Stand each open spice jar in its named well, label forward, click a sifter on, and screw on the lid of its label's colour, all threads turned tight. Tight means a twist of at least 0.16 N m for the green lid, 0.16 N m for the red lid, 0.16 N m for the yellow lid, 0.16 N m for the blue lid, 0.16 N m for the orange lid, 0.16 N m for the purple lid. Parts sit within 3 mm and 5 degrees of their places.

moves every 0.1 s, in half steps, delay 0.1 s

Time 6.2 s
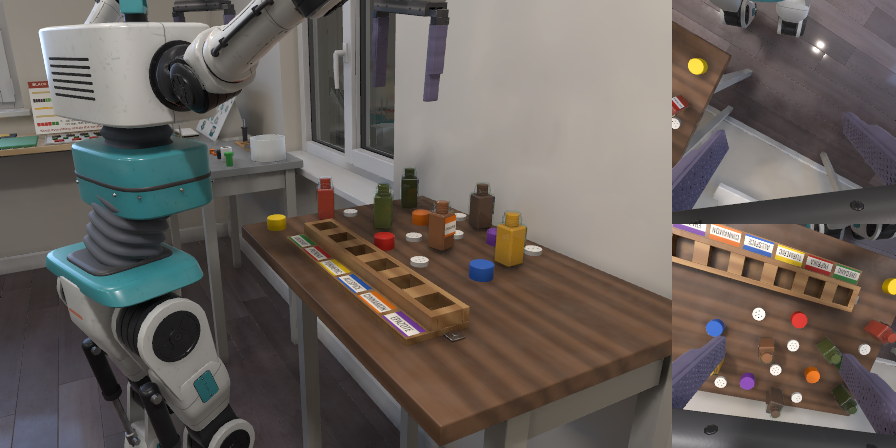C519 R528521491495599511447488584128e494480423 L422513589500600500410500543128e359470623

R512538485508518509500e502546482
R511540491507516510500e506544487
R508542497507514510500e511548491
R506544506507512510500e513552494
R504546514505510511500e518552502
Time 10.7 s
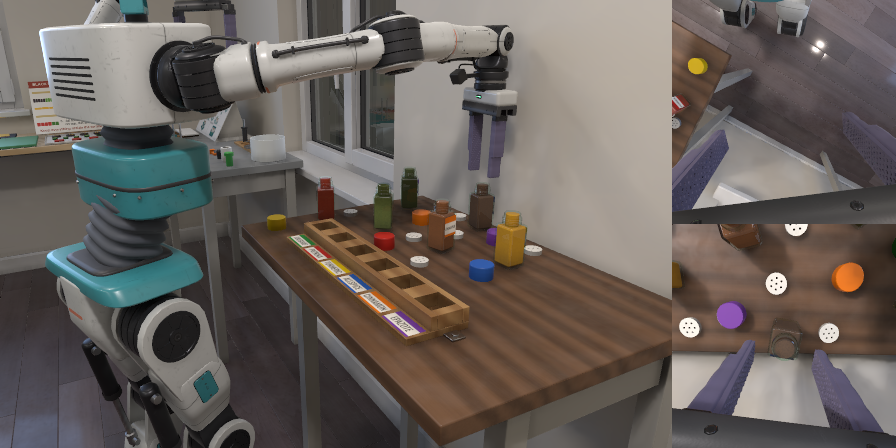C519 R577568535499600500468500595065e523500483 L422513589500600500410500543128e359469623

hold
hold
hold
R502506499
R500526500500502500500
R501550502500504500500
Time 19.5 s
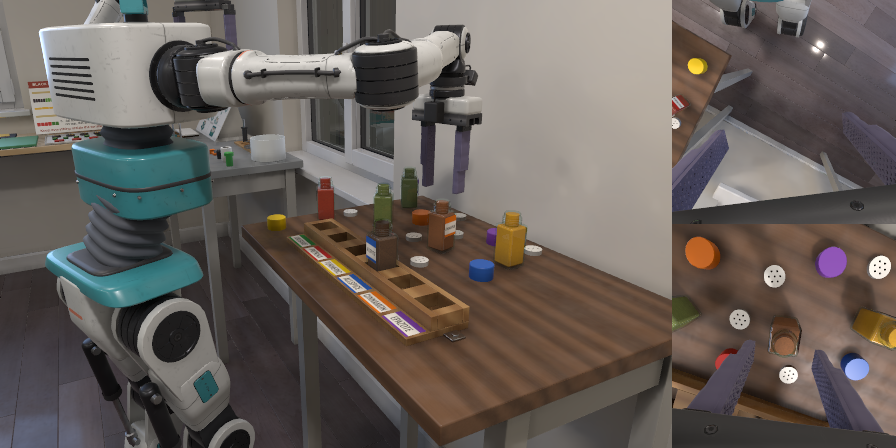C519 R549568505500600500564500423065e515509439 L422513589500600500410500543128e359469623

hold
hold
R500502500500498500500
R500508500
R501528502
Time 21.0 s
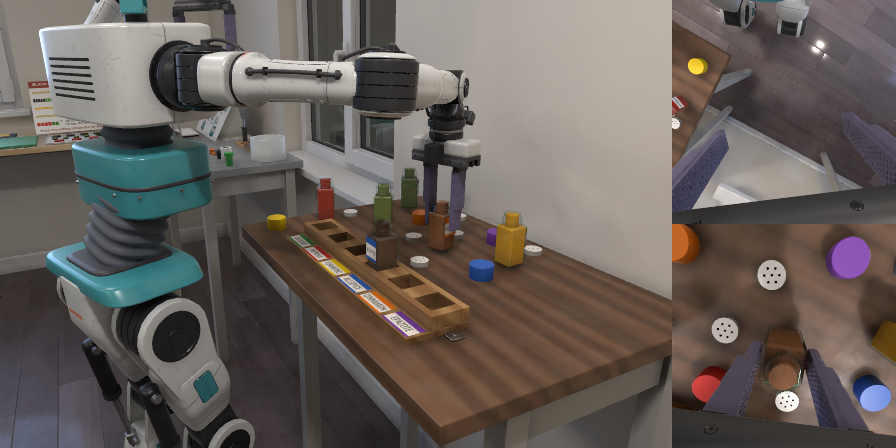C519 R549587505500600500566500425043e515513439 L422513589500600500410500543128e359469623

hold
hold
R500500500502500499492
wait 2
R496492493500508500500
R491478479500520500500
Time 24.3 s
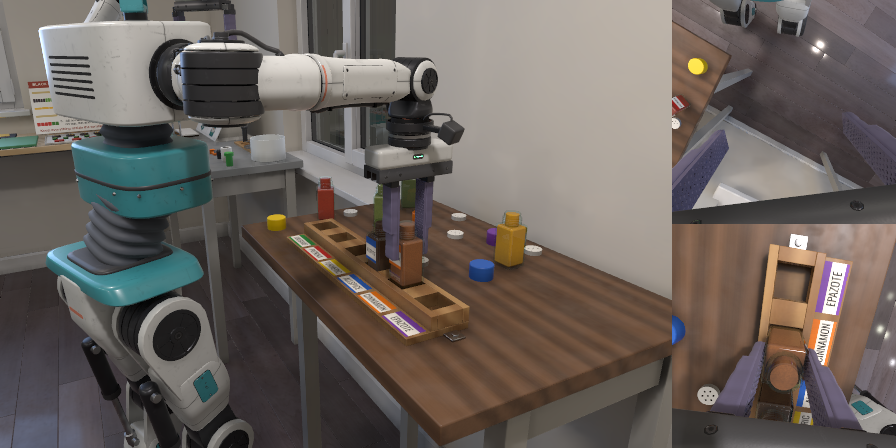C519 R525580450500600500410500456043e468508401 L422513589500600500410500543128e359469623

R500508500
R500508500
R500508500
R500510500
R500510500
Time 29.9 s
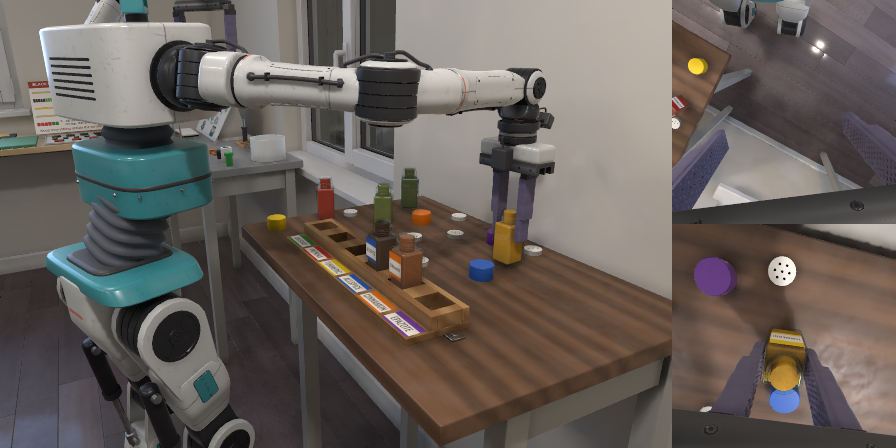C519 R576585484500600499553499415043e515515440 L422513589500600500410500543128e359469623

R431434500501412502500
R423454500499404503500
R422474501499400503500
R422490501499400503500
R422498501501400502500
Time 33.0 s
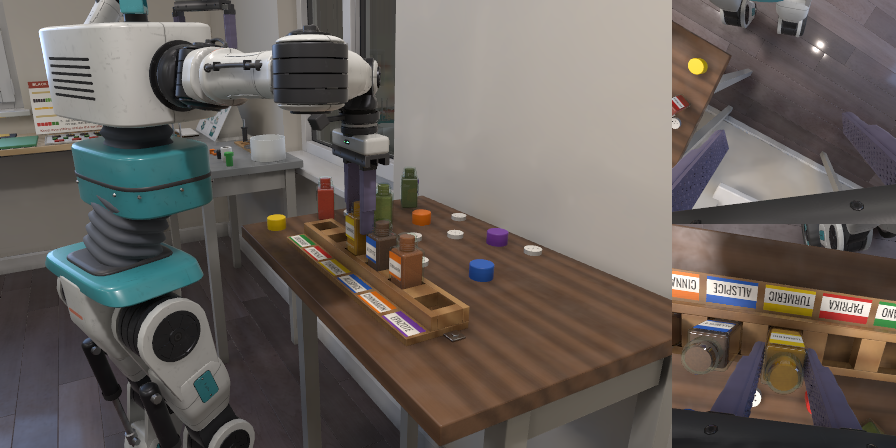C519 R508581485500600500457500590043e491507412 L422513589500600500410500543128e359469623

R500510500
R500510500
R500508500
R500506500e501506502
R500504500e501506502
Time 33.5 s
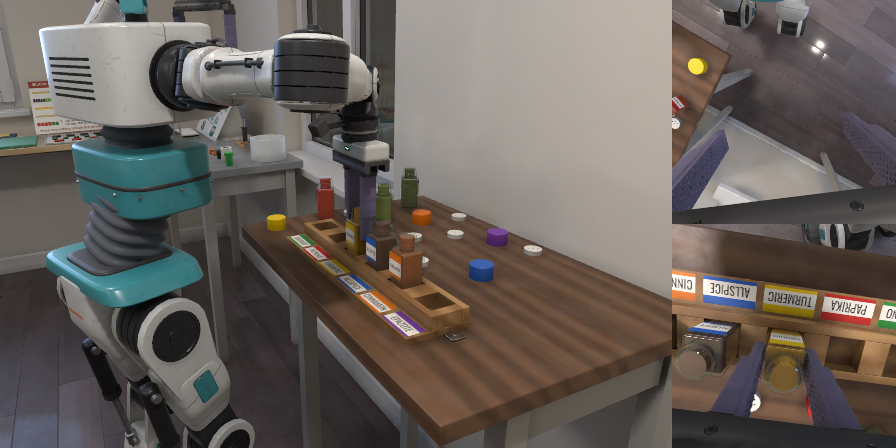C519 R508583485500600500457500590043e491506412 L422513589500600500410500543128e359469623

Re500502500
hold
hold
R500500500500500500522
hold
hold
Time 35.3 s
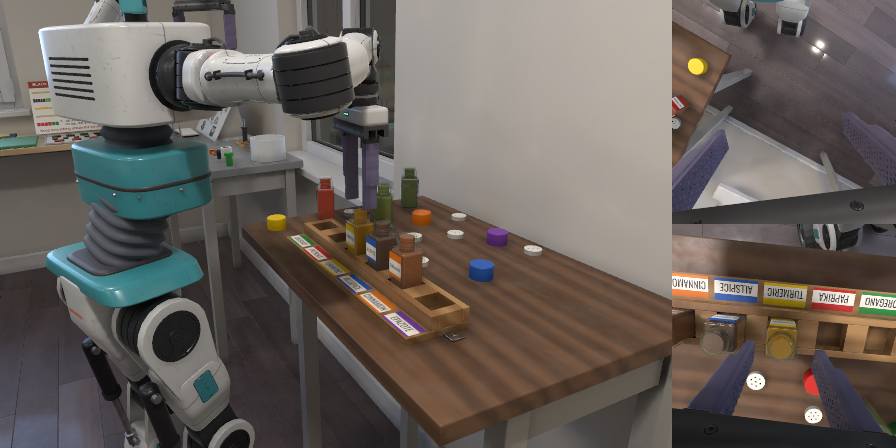C519 R508566487501600500465500594065e492508413 L422513589500600500410500543128e359469623

R522470577499588503500
R525488589501602502500
R527500592500606500500
R525508593500608500500e557508591 Le500500500
R525516593502608499500e546504589
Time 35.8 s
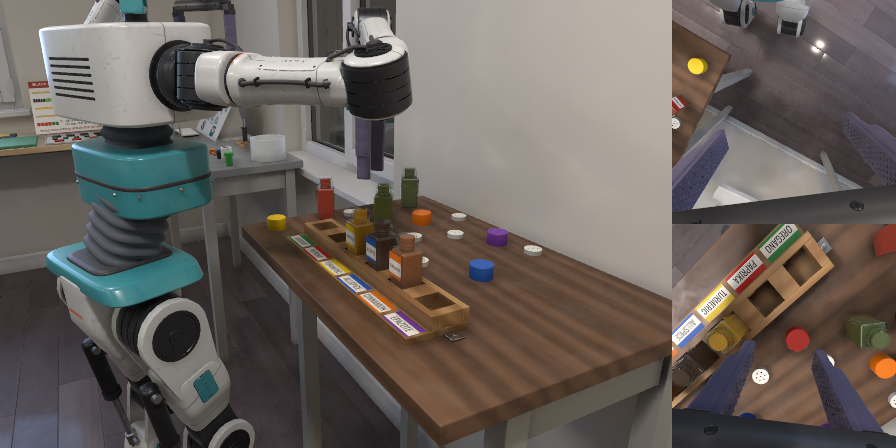C519 R515560509499600500550501587065e512511434 L422513589500600500410500543128e359469623

R527522592501608497500e538508587
R526526591502606499500e530508583
R524526585502600499500
R522522574502588499500
R517516551502560499500
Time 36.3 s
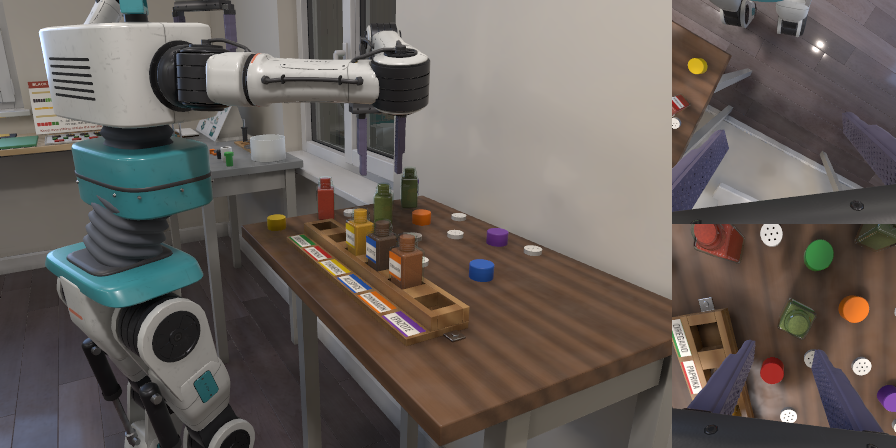C519 R521567533499600499600501506065e522513458 L422513589500600500410500543128e359469623

R509508525502532499500
R504504509
R501500502502502499500
R500500500
hold
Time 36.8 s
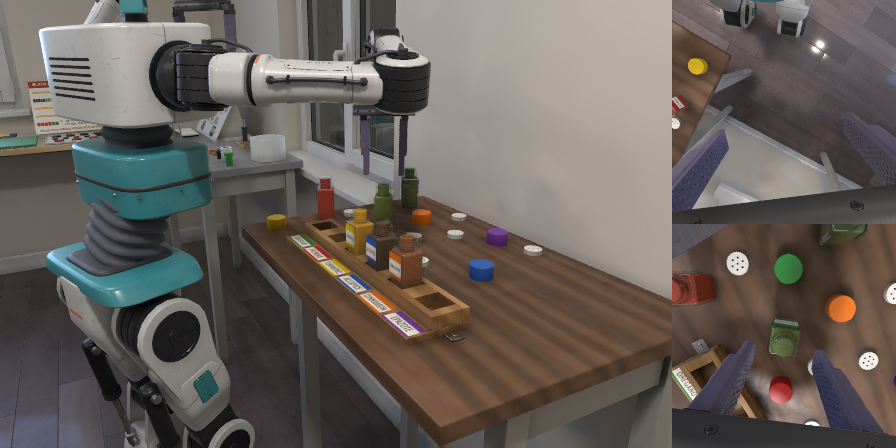C519 R523568539500600500599500484065e523514465 L422513589500600500410500543128e359469623

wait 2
R500506500
R500528500500502500500
R500550500
R502568499
R500574500500502500500
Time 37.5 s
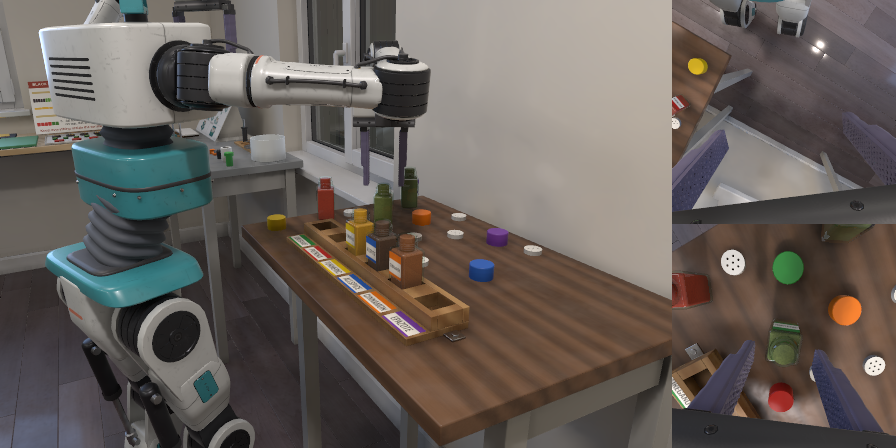C519 R523576539500600500599500483065e523516464 L422513589500600500410500543128e359469623

R500556500
R500532500500500500471
R500514500
R501506502
hold
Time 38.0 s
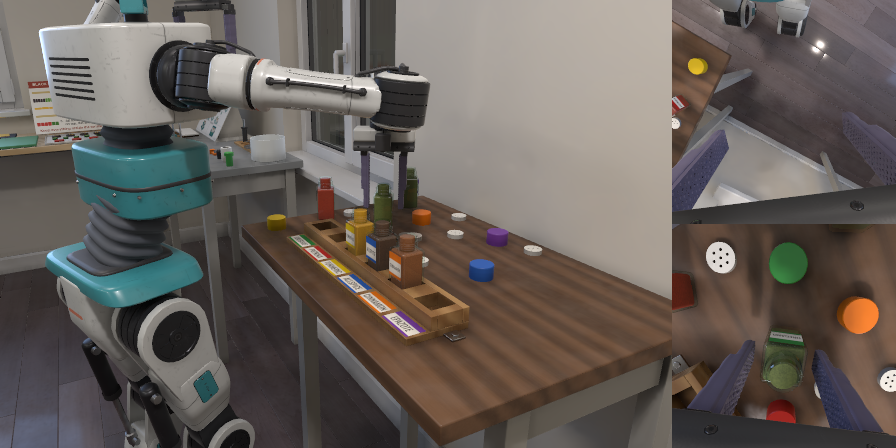C519 R523587539499600500598500483065e522521464 L422513589500600500410500543128e359469623

hold
hold
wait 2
R499500498500500500492
hold
hold
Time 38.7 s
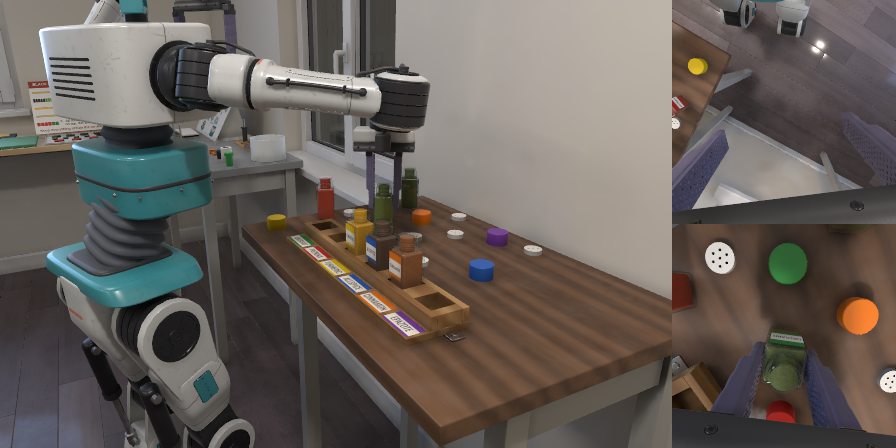C519 R523587539500600500598500483043e522521464 L422513589500600500410500543128e359469623

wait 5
R497494499500498500500
R495488496500492500500
R486470493502472499500
R473456484500448500500
R461450477500424500500
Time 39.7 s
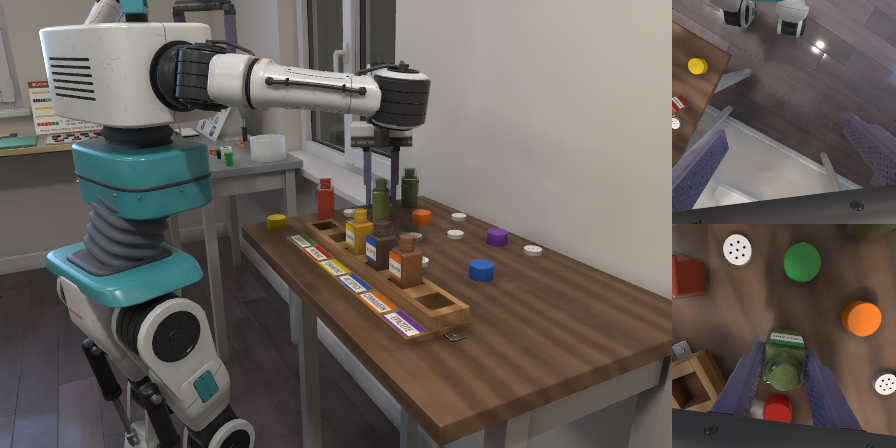C519 R521583537500600500600500498042e522520462 L422513589500600500410500543128e359469623

R454454473500408500500
R450468471498400501500
R449484469498400501500e496490479
R450494471498400501500e496490476
R450498471498400501500e496492483
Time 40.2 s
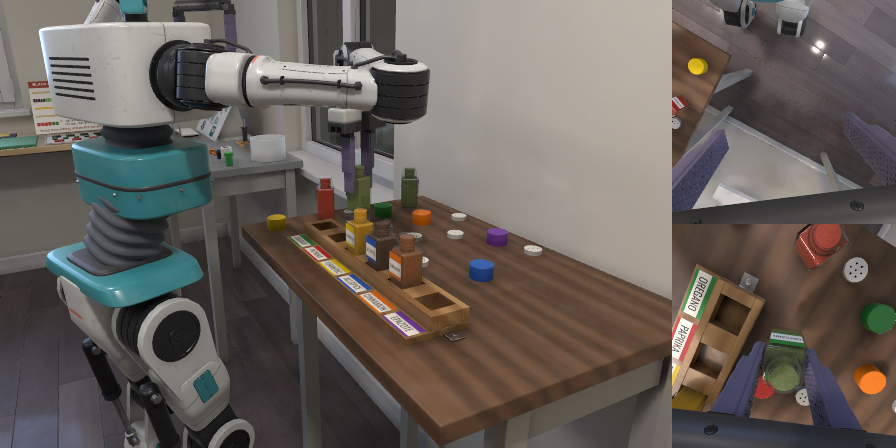C519 R508574530500600500563499577042e521516457 L422513589500600500410500543128e359469623

R447500470498400501500
R450500471500402500500
R454502473500408500500
R460504476498418501500
R473510484498444501500
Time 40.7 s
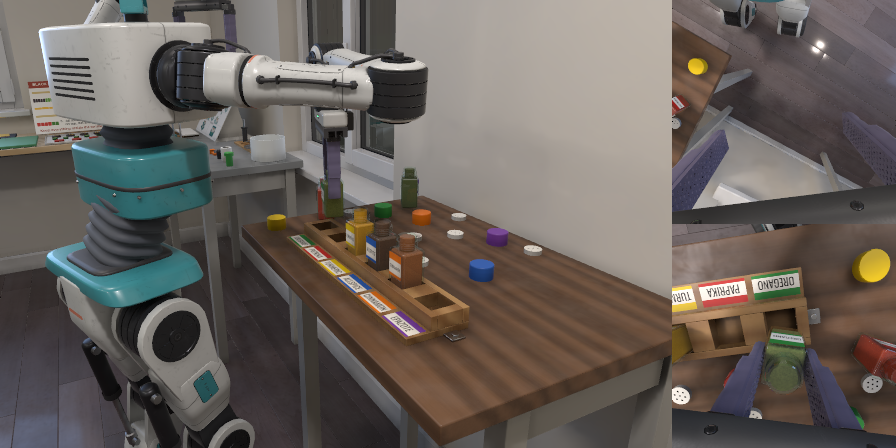C519 R494575522501600500476500597042e520515452 L422513589500600500410500543128e359469623

R486516493498472501500
R493512497498490501500
hold
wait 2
R500500500
R500502500
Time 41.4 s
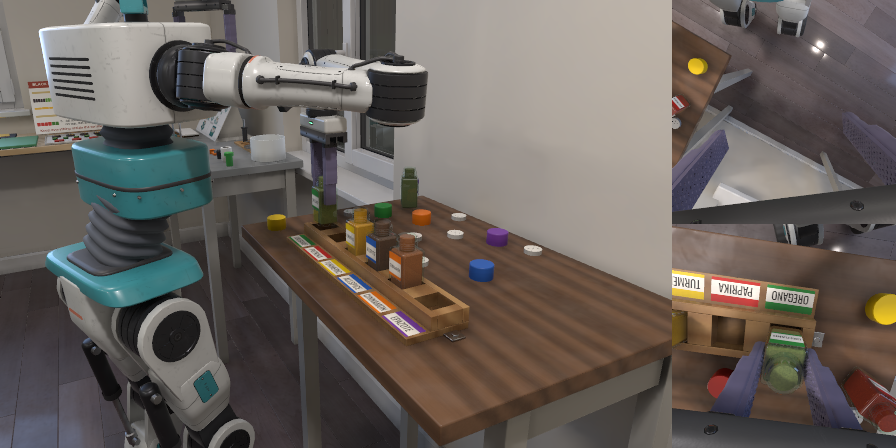C519 R491577520500600499457501590042e520516451 L422513589500600500410500543128e359469623

R500506500
R500508500
R500508500
R500508500
R500510500
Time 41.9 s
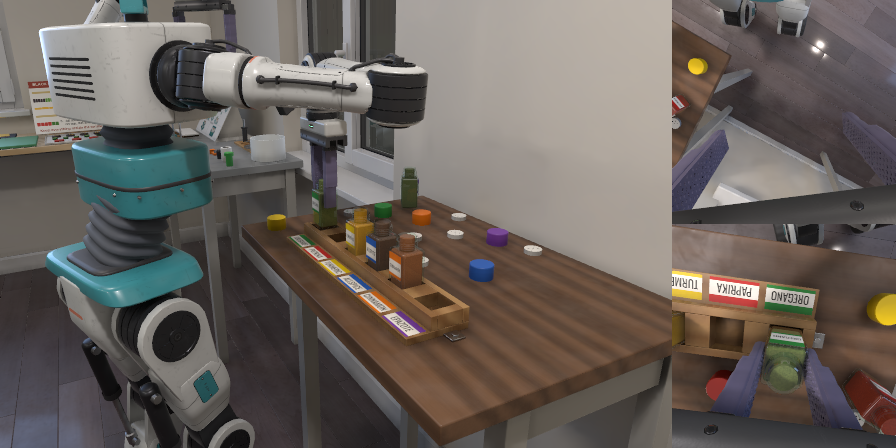C519 R491579520500600499457501590042e520517451 L422513589500600500410500543128e359469623

R500510500
R500508500
R500508500
R499510498
R499510498
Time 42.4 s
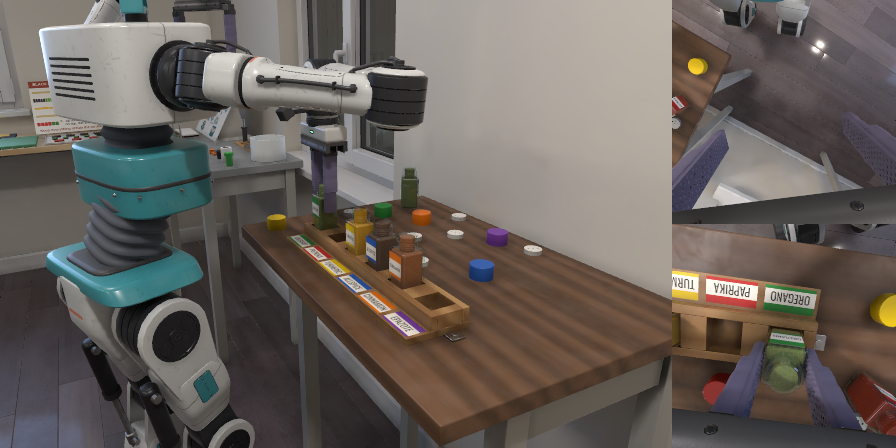C519 R491582520500600499457501590042e520518451 L422513589500600500410500543128e359469623

R500508500
R500508500
hold
hold
hold
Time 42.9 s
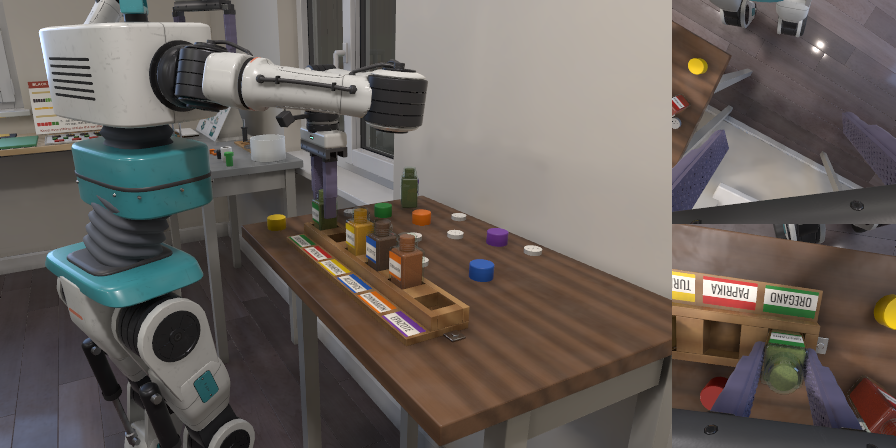C519 R491584520500600499457500590042e519519451 L422513589500600500410500543128e359469623

R500500500500500500522
hold
hold
hold
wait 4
R501490502
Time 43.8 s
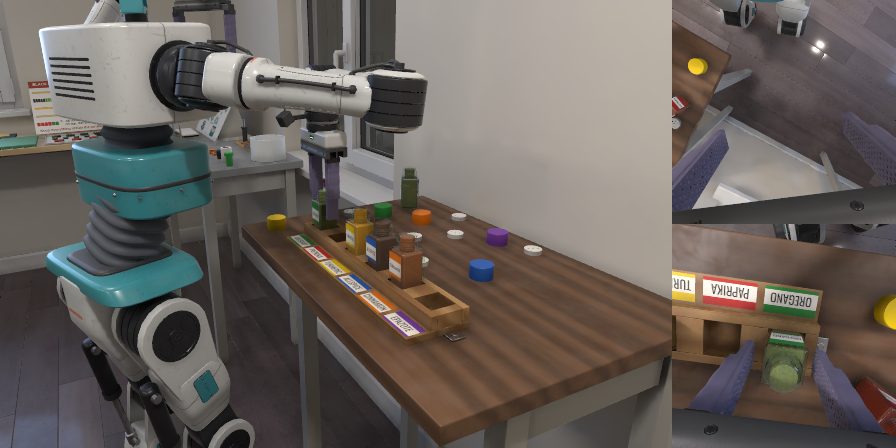C519 R491584520500600499457501590064e519519451 L422513589500600500410500543128e359469623

R500478500
R500452500
R500430500
R498432508e508472516
R499448517500506500500
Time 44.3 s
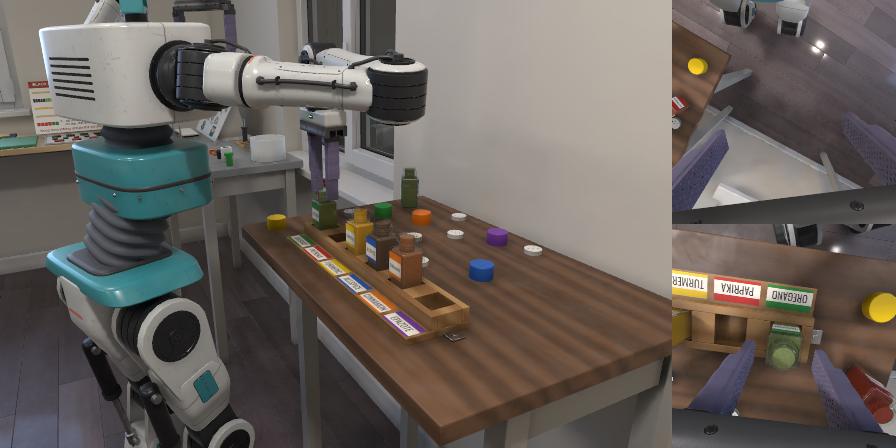C519 R491572520500600500457500590064e520516451 L422513589500600500410500543128e359469623

R501470545500516500500
R500490577500526500500
R500500598500532500500
R499500608500536500500
R499504604500536500500
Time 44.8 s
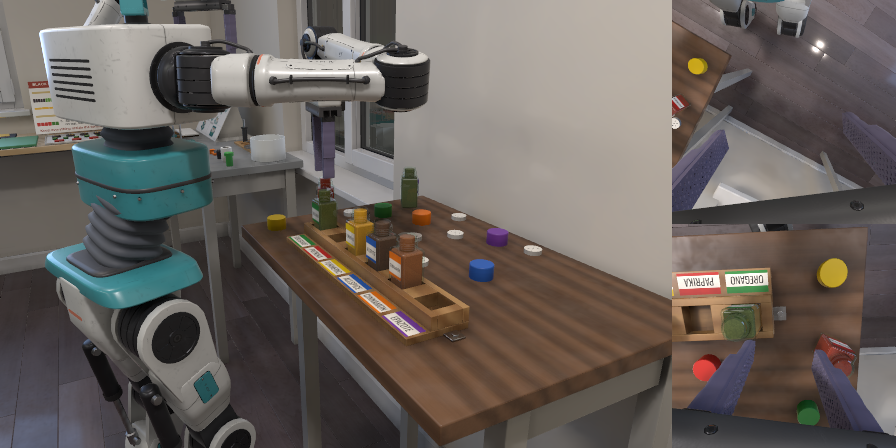C519 R491567539500600499478501597064e524513470 L422513589500600500410500543128e359470623

R500506591502530499500
R501508564504520499500
R500508533503512501500
R500504512
hold
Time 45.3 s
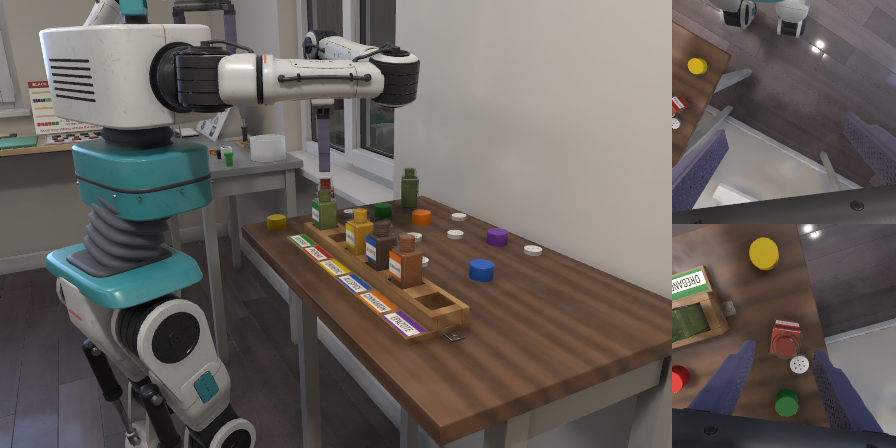C519 R491568556500600499499501600064e523514490 L422513589500600500410500543128e359470623

hold
hold
R500502500
R500508500
R502528499
R502550499
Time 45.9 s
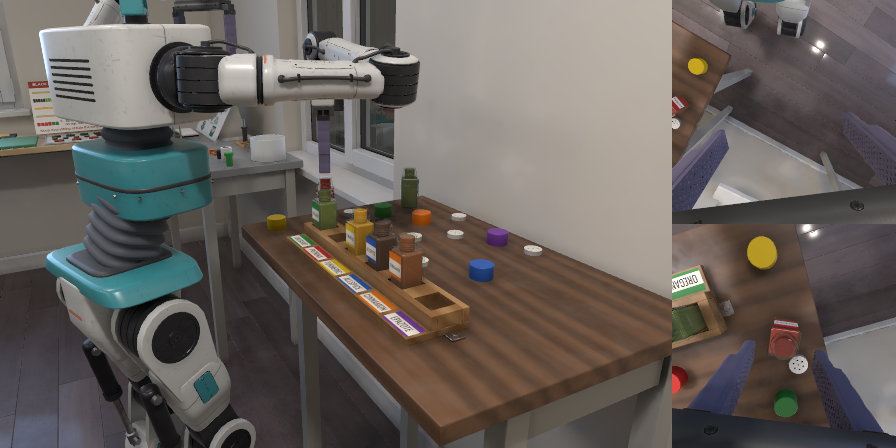C519 R491570557500600500499500600064e523514490 L422513589500600500410500543128e359470623

R500568500
R500574500
R500556500
R500532500502502499471
R501514502
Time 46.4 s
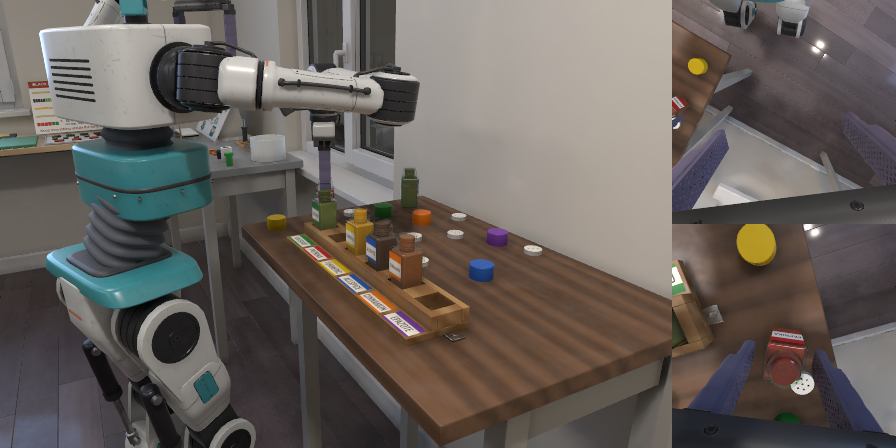C519 R491586556500600500499500600064e522522488 L422513589500600500410500543128e359470623

hold
hold
R500500500
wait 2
R500492500500498500492
R501478497
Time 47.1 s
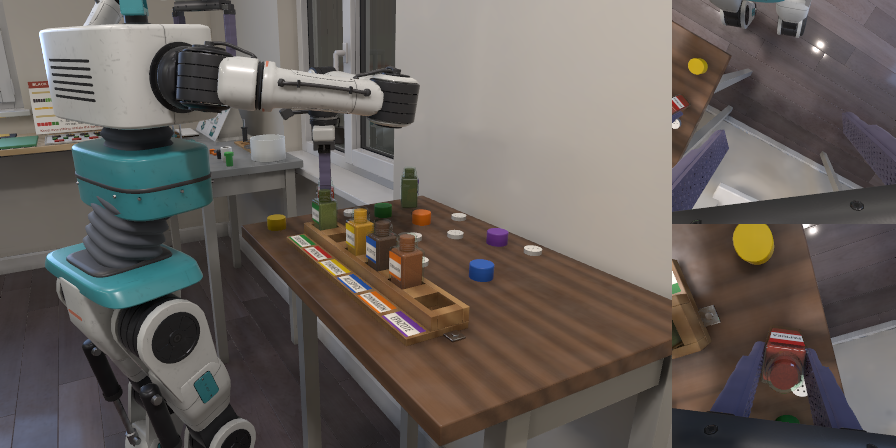C519 R491587556500600500499500600043e522523488 L422513589500600500410500543128e359470623

R502450484500496500500
R504420466500492500500
R508402440500486500500
R513396417498482501500e508446428
R516398404498478501500
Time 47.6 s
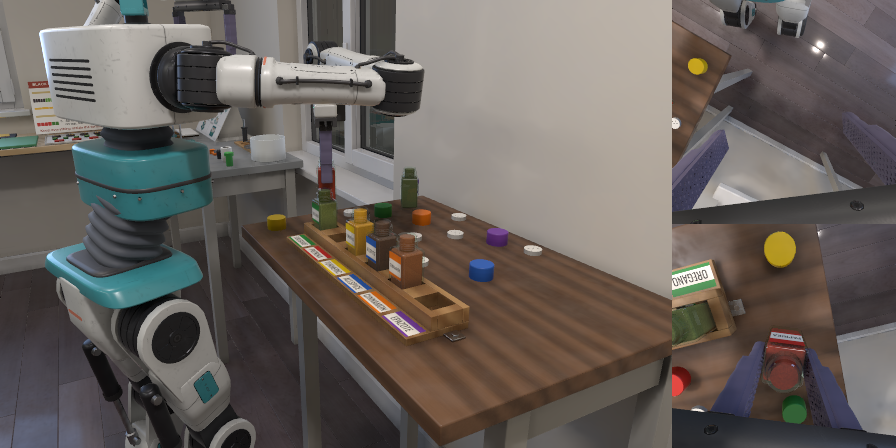C519 R492571549500600501493499600043e524516481 L422513589500600500410500543128e359470623

R516408401497478499500
R515436399497478499500
R516466401498476501500
R516500401498476501500
R516528404497478499500
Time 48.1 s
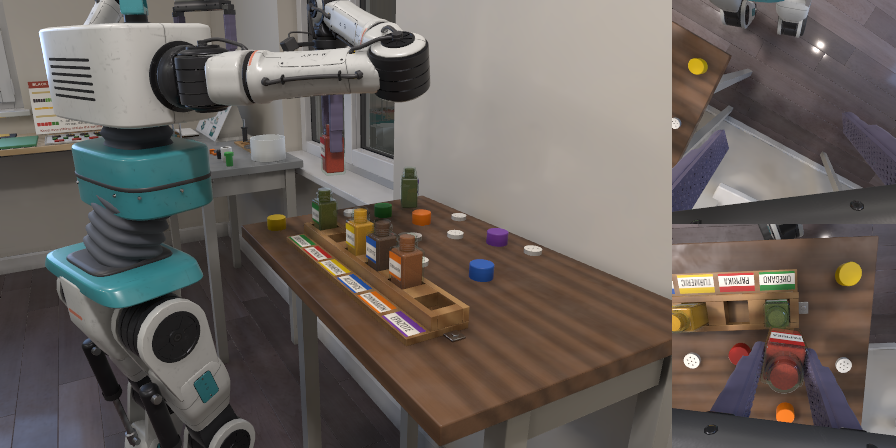C519 R497551519500600501469499595043e519508448 L422513589500600500410500543128e359469623

R513562417497482499500
R510586439500486500500
R506592465500492500500
R501582487
R501556497
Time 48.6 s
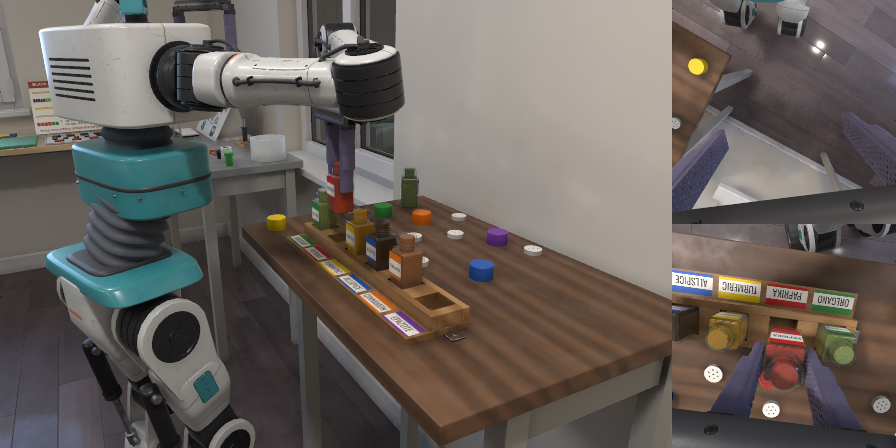C519 R499571502500600500457500590043e508511428 L422513589500600500410500543128e359469623

R500528500
R500510500500500500500
hold
hold
hold
R500500500
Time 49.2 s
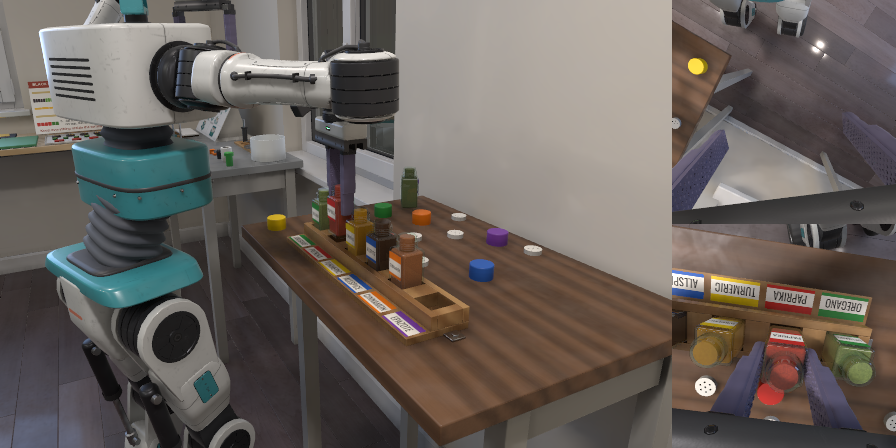C519 R499577502500600500457500590043e507512427 L422513589500600500410500543128e359469623

R500502500
R500506500
R500508500
R500510500
R500508500
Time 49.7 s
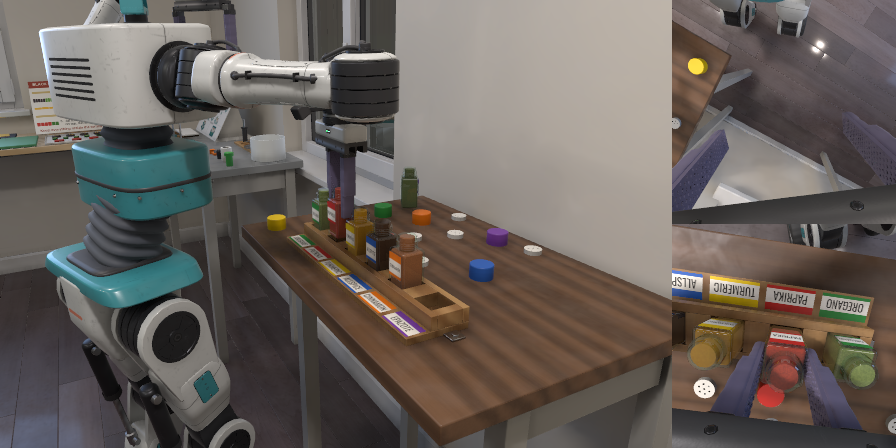C519 R500579502500600500457500590043e507512427 L422513589500600500410500543128e359469623

R500508500
R500508500
R500510500
R498510501
R498508501
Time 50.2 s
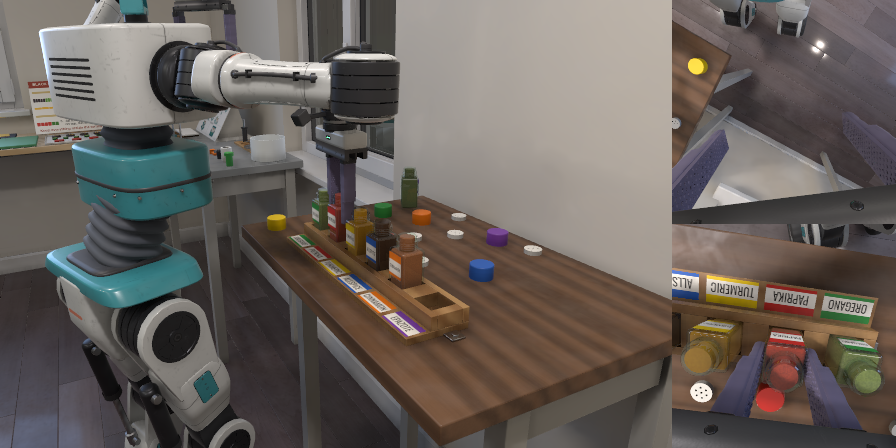C519 R499582502500600500457500590043e507512427 L422513589500600500410500543128e359469623

R500508500
R500510500
R500508500
R500504500
hold
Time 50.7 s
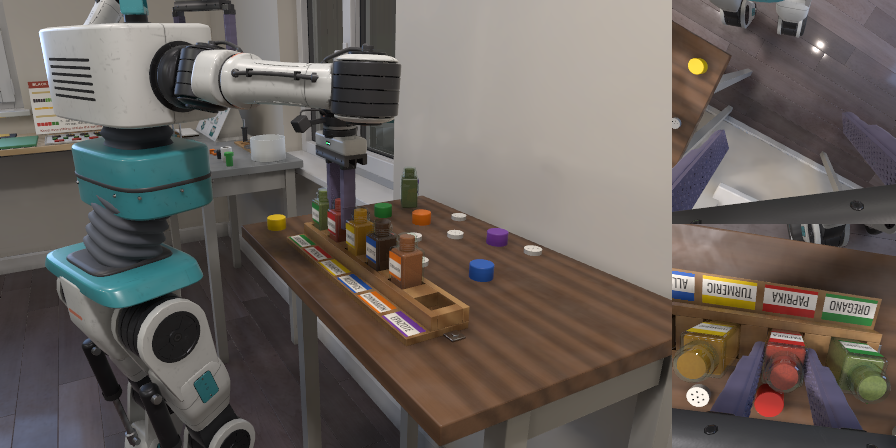C519 R499584502500600500457500590043e507512428 L422513589500600500410500543128e359469623

hold
R500500500500502500522
hold
hold
hold
hold
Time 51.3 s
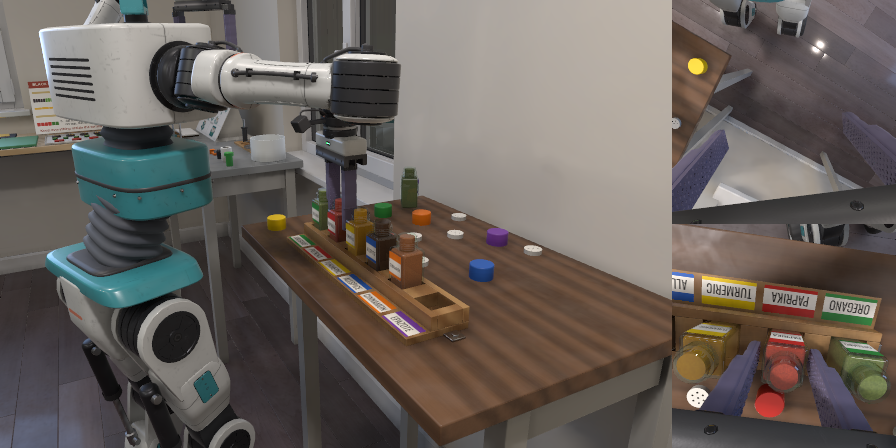C519 R499584502500600500458500591063e507512428 L422513589500600500410500543128e359469623

hold
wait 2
R500492500
R500478500
R500450500
R501428502
